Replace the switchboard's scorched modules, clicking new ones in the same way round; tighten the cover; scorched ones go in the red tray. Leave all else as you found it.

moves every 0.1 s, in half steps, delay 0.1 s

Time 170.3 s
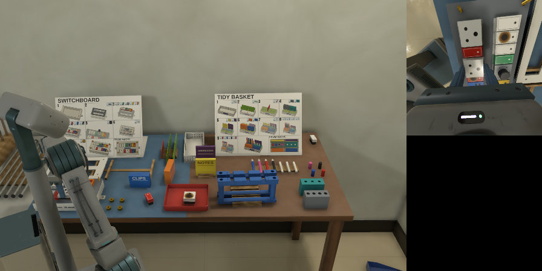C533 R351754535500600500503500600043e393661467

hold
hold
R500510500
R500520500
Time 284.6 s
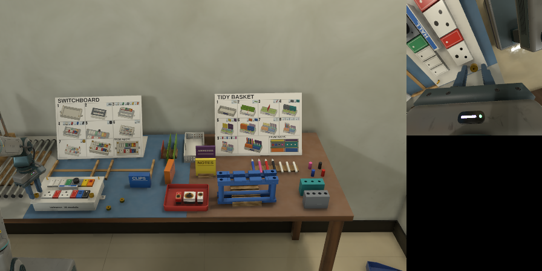C533 R322753532500600500484500401032e333651456

R500500500500370500500
R500500500499370498500
R499500498499370498500
R500500500497370500500
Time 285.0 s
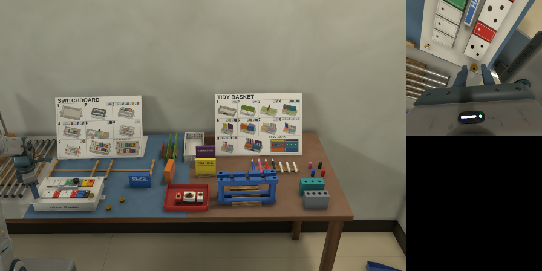C533 R322753532500600500567500426032e336651456

R502500499498370501500
R502500499498370501500
R500500500500370500500
R500500500500370500500e507502502
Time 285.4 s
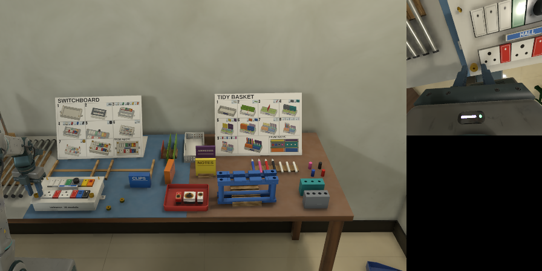C533 R322753532500600500600500506032e340651457

R500500500500370500500
R499498498500370500500
R500500500499370498500
R500500500499372498500
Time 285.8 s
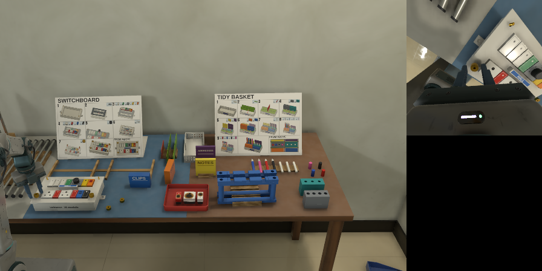C533 R322753532500600500557500582032e342652458

R500502500500370500500
R500502500500370500500
R502504499500370500500
R500504500500370500500
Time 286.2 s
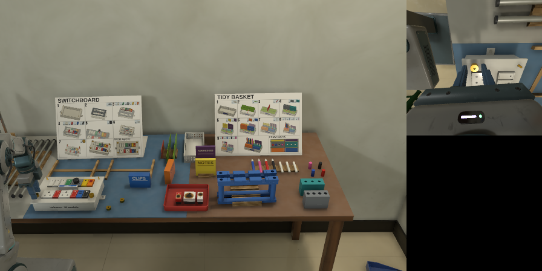C533 R322753532500600500472500596032e345652458

R502502499498370501500e515502506
R500500500497388500468
R500500500500470500500
R500500500502562499500
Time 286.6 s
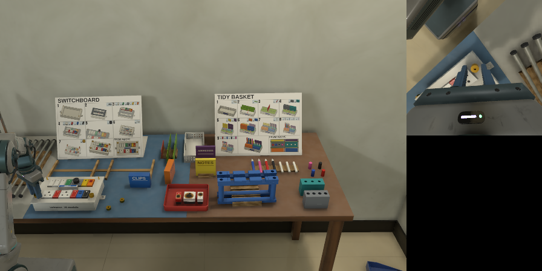C533 R322753532500600499411501546032e348653460

R499500498502618499500
R499498498500628500500
R500500500501630502500
R502500499500630500500
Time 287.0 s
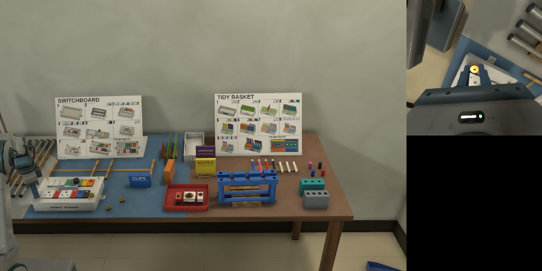C533 R322754532500600500468500595018e345652459

R502500499500630500500
R502500499500630500500e478498495
R502500499500630500500
R502500499500630500500
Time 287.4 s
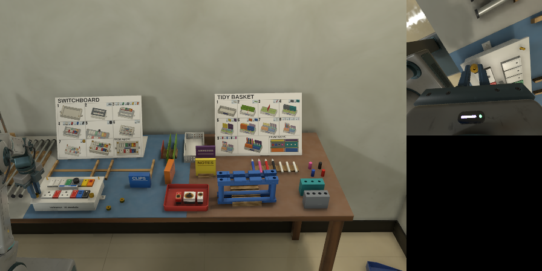C533 R322754532500600500554500584018e341652458

R502500499500630500500
R500500497500630500500
R500500497500630500500
R500500497500630500500
